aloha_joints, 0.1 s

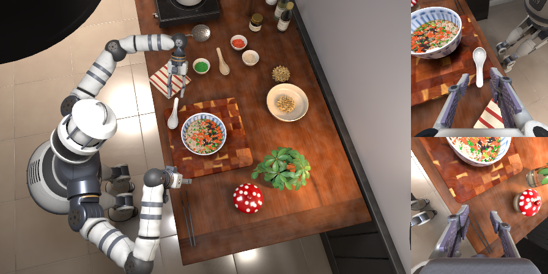R joints 147 49 90 121 -80 -87 10, 417 -148 177, 38 11 -92, 84 -46 29, 44. L joints 137 50 70 62 143 99 -96, 467 265 130, -23 -60 -77, -93 36 0, 43. Torso joints 349. Camera 423 -422 1382, 10 33 -94, 98 -22 2
[2.387, 0.868, 1.229, 1.083, 2.496, 1.723, -1.680, 0.36, 2.568, 0.851, 1.571, 2.105, -1.397, -1.510, 0.170, 0.37, 0.349]

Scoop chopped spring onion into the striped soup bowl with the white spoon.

[2.384, 0.868, 1.228, 1.085, 2.495, 1.721, -1.681, 0.36, 2.604, 0.990, 1.549, 2.139, -1.411, -1.606, 0.067, 0.37, 0.350]
